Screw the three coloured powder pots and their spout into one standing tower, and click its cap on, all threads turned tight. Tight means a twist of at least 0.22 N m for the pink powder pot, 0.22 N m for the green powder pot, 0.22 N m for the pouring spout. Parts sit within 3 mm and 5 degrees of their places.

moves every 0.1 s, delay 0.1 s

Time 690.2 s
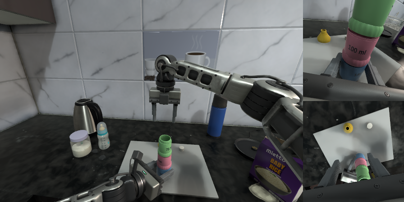C520 R514566364500600499600500490065e569527319 L515601341571526566568500427052e417576267

R502544537501447500500
R501550527501447500500
R501553517501449500500
R501544508501461500500
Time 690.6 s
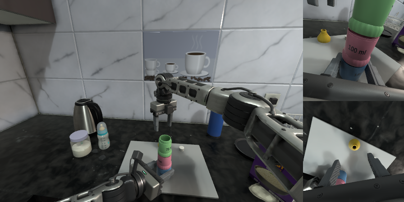C520 R515584378500600499579500562065e560534321 L515601341571526566568500427052e417576267

R501529503501475500500
R500514501501487501500
hold
R500501500500500500500
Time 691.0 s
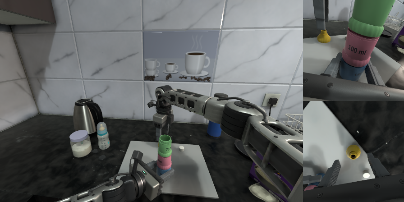C520 R515595379500600500554500584065e559541322 L515601341571526566568500427052e417576267

hold
R500501500
R500506501
R500513501
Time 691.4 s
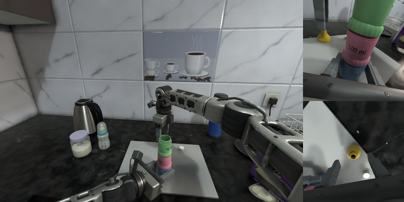C520 R515595379500600500554500584065e559541322 L515601341571526566568500427052e417576267

R499522500
R499528500
R500526500
R500517500
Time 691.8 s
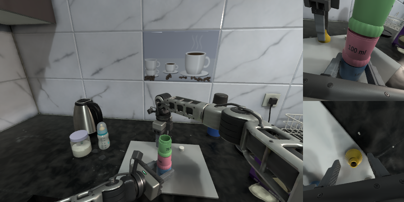C520 R515606379500600500554500584065e558546322 L515601341571526566568500427052e417576267

R500508500
R500503501500500500460
R500501501500500500460
R500500500500500500460
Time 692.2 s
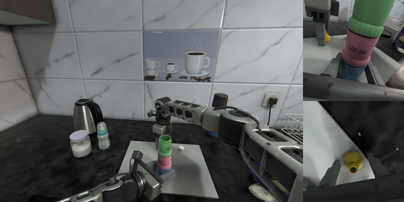C520 R515608379500600500555500584051e558547322 L515601341571526566568500427052e417576267

R500500500500500500490
R500499500500499500490
R500494500500492500490
R500485500500483500500
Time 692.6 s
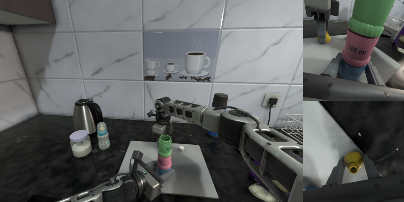C520 R515608379500600500553500585043e558547322 L515601341571526566568500427052e417576267

R500471499500469500500
R500459497500455500500
R500453493500446500500
R500451490499442500500
